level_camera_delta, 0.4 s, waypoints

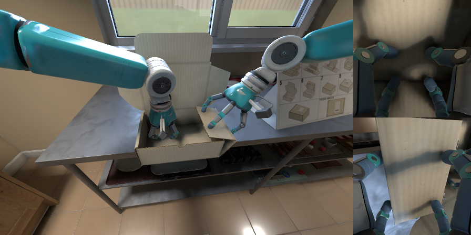R 129 245 289, -50 86 -3, -68 -37 63, 92, tips 0 -54 123, 57 0 123, 0 52 123, -52 0 123. L -46 308 302, -2 99 16, -62 12 -77, 55, tips 0 33 121, 34 0 121, 0 -35 123, -35 0 123. Base. Head -7 39. Camera 326, 0 63 78, 100 0 0

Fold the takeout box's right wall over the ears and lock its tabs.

R494500500500500500484t500509500i489500500m500492500 L498511500502500502503t500502502i501500502m500500500r500500500 B500500499 E498499
